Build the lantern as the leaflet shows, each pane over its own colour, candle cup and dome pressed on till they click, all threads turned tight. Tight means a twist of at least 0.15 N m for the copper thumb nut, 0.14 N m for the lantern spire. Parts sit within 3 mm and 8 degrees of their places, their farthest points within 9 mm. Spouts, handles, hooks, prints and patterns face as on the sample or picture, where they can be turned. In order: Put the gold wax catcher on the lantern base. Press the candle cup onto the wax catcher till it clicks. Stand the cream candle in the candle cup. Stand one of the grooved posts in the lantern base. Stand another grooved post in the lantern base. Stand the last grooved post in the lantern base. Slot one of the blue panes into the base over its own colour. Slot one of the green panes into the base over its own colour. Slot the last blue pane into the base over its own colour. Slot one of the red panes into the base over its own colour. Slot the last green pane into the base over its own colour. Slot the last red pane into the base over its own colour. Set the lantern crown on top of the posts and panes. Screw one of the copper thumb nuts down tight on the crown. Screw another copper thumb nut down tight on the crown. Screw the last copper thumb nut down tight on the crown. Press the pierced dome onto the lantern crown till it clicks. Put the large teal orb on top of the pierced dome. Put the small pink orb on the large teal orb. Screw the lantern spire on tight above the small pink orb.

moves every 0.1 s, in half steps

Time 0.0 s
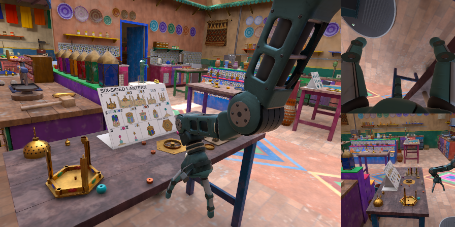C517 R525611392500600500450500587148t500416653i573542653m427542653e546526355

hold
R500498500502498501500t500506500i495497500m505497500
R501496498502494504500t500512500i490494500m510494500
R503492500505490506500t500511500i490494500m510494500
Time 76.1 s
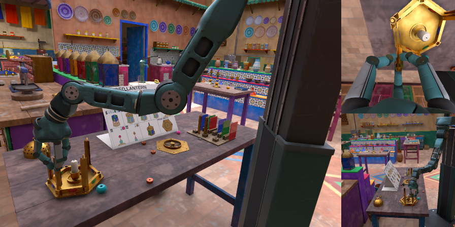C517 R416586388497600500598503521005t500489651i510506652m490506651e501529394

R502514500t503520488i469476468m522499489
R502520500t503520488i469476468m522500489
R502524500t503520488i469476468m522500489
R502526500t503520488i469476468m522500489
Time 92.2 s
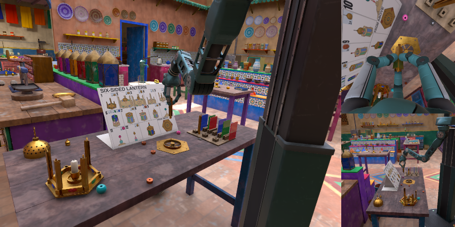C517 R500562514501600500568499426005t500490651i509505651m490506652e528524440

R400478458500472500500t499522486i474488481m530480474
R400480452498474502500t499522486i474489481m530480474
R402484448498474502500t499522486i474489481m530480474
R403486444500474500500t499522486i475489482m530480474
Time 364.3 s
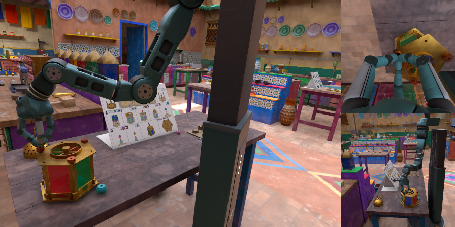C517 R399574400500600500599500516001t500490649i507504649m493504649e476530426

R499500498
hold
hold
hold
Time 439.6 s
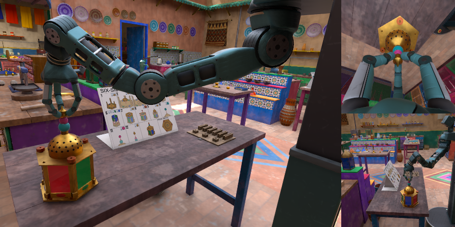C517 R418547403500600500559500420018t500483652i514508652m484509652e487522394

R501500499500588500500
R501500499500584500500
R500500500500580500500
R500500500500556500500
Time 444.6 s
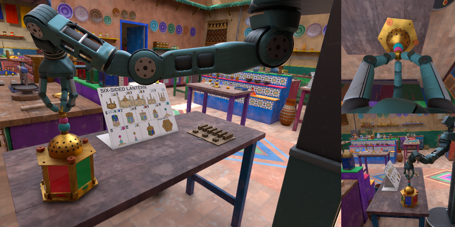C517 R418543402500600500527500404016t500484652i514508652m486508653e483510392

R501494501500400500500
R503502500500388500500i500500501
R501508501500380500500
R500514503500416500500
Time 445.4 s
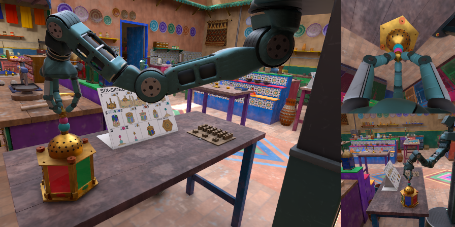C517 R418544402499600499564500423016t500483652i514508653m486508652e486520394

R499504499501596499500
R500502500501580499500i500500499
R500498500501570499500i499500499
R500494500501524499500
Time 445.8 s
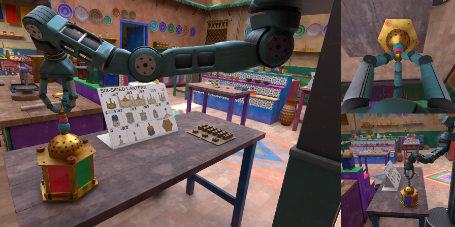C517 R418544402500600499508500400017t500483652i515509652m486508652e482505392

R500492500500466500500
R500490500500434500500
R500490503501414501500
R501496501500396500500
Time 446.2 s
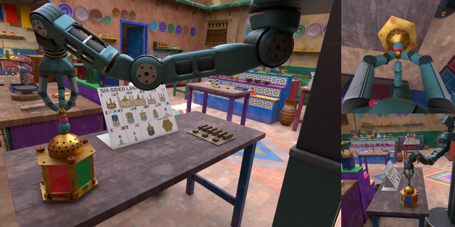C517 R418542402500600500546500411016t500484652i514508652m486508653e484514393

R501504501500384500500
R500510503500380500500
R500516503501440501500
R501516501500536500500
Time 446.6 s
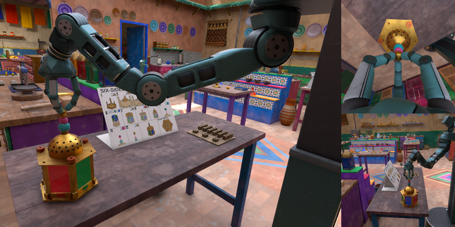C517 R418543402500600500593500463016t500484652i514508652m486508653e488525398

R501512499499600499500i500500501
R500510497499620499500i500500501
R499508499501610499500
R500504500501590499500
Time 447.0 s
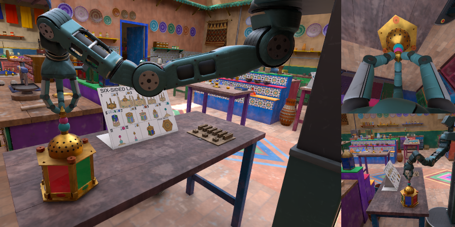C517 R418544402499600499543499410016t500483652i514508652m486508652e485515393

R500500500501576499500
R499498499501558499500
R500494500501508499500
R500490500501456499500
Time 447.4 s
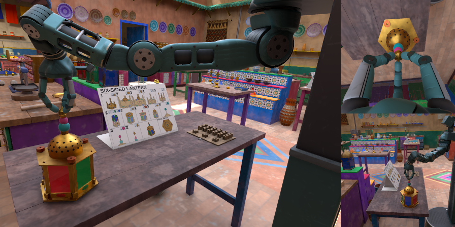C517 R418544402500600499507499400017t500483652i515508653m486508653e482505392

R501490501500428500500
R501492501500408500500
R501498501500390500500
R501506501501382501500
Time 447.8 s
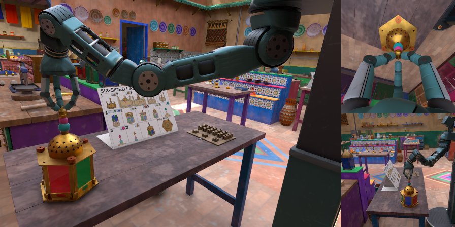C517 R418542402501600499569499427016t500484652i514508653m486508653e486519394

R501512501501392501500
R501516501500468500500
R501514501499558499500
R501512499500610500500
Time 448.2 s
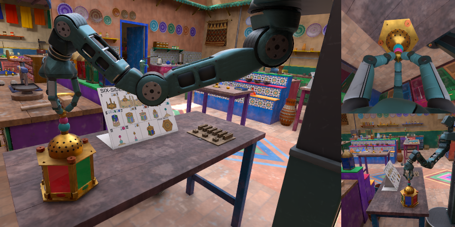C517 R418544403500600499584500446016t500484652i514508653m486508653e487523396

R499510499500620500500
R499506499501604499500
R499502501501586499500
R497500500501576499500
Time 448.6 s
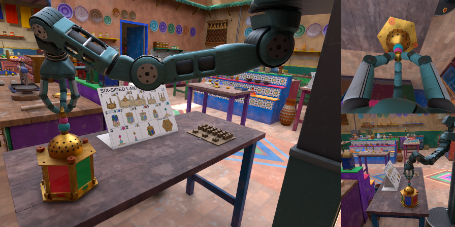C517 R418544402500600499526500403016t500483652i514508653m486508653e484511392

R499496499
R500492500501488499500
R500492500500446500500i500500499
R501492501500424500500
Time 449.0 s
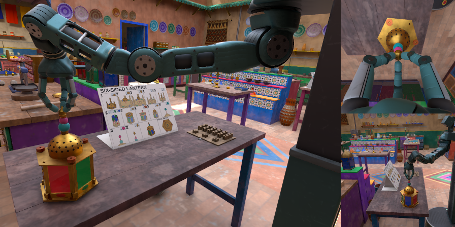C517 R417543402500600500526500403016t500484652i514508653m486508653e483509392

R503494500500402500500
R501498501500386500500
R501508504500382500500
R501514504501410501500
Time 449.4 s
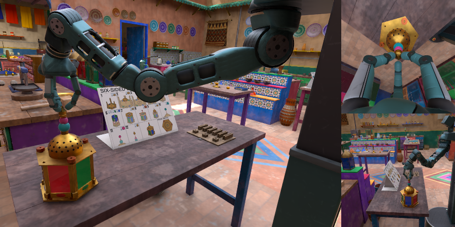C517 R418543402501600500586499449017t500484652i515508652m486508653e487522397

R501516501501496501500
R501512499500578500500
R500510497499616499500
R499508499500618500500i499500501
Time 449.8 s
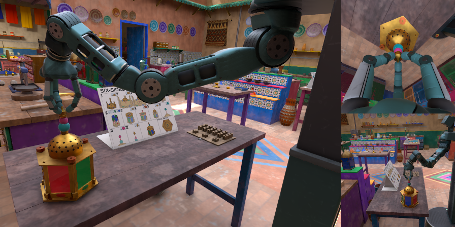C517 R418544402500600499566500425017t500483653i515509652m486508652e486520395

R499504501501600499500
R499500501501582499500
R500498500501570499500
R500494500501530499500
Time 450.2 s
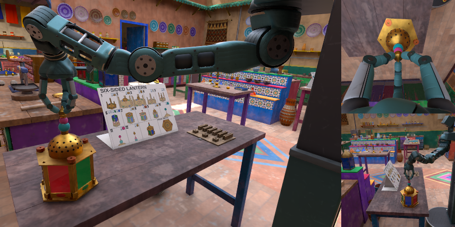C517 R418544402500600499509499400017t500483653i515509653m486508652e482505392

R500492500501472499500i498499499
R500490500500436500500i499499499
R501492501501416501500
R501496501500396500500
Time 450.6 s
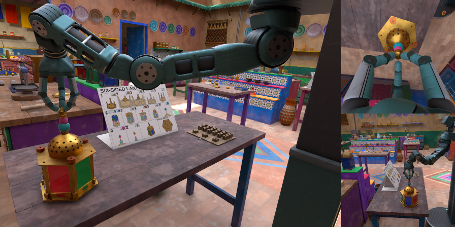C517 R418542402500600500545500410016t500484652i513508652m486508653e484514393

R501504501500384500500i501500500
R500508503500380500500
R500514503500432500500
R500514503500526500500
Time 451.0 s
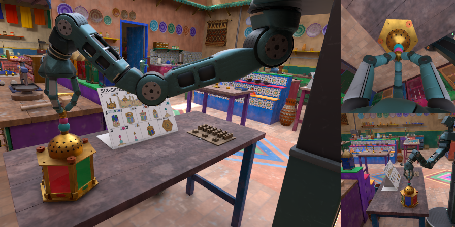C517 R418544403500600500593500463016t500484652i514508652m486508653e488524398

R501512499500596500500
R500510497500620500500
R499508499500612500500
R500504500501592499500
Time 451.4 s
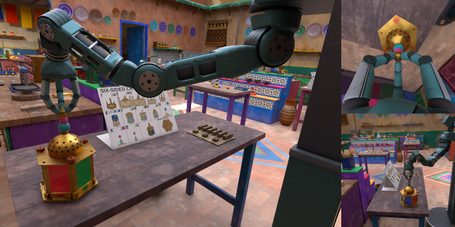C517 R418544402499600499552500415016t500483652i514508652m486508652e485516393

R500500500501578499500i501500501
R499498499501562499500
R500494500501512499500
R500490500501458499500
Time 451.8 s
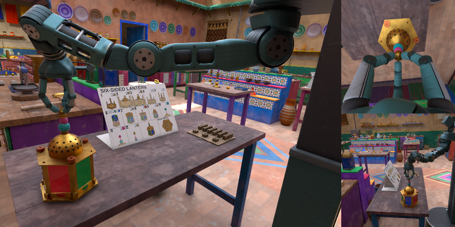C517 R418543402500600500509500400017t500484652i515509653m486508653e482504392

R501492501500430500500
R501492501500410500500
R501498501500392500500
R501504501500382500500
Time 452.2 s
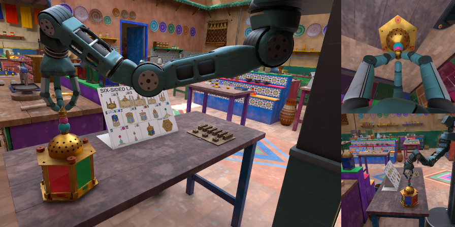C517 R418542402500600500567499426017t500484652i515509653m486508653e486519394

R500512503500384500500
R500510503500420503500
R501504501500466503500
hold
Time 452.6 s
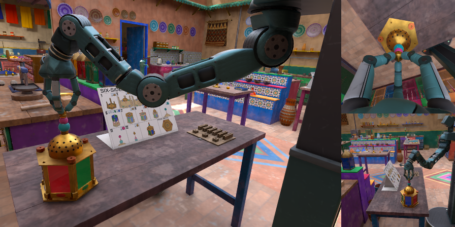C517 R418544402499600500597501475017t500484652i515509653m485508653e488526399

Ri499499499
hold
hold
R500506500499550499500
